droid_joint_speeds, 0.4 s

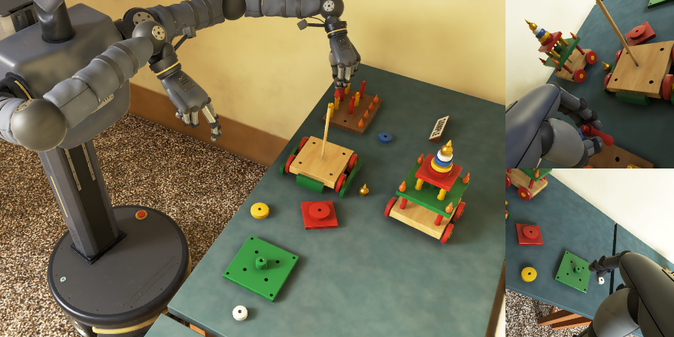R joints 116 10 -84 107 -99 97 -84, 437 62 315, 0 0 -100, 100 0 0, 96, tips 15 -12 123, 24 105 124, 6 106 125, -10 40 66, -22 39 59. L joints 54 80 -44 65 114 -70 -54, 519 586 170, 9 -5 -99, -84 53 -10, 5, tips 15 -35 124, 23 -56 125, 7 -55 125, -10 -40 59, -21 -40 54. Torso joints 645. Base. Camera 1106 -578 1101, -43 55 -71, 78 62 0

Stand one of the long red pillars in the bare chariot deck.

[0.00, 0.00, 0.00, 0.00, 0.00, 0.00, 0.00, 0.00, 0.000, 0.000, 0.000, 0.000, 0.000, 0.000, 0.000, 0.000, 0.000, 0.000, 0.000, 0.000, 0.000, 0.000, 0.000, -0.12, 0.55, 0.03, 0.94, 0.24, 0.23, 0.47, 1.00, 0.000, 0.000, 0.000, 0.000, 0.000, 0.000, 0.000, 0.000, 0.000, 0.000, -0.002, -0.004, -0.001, -0.003, -0.005, 0.000, 0.000, 0.000, 0.000]
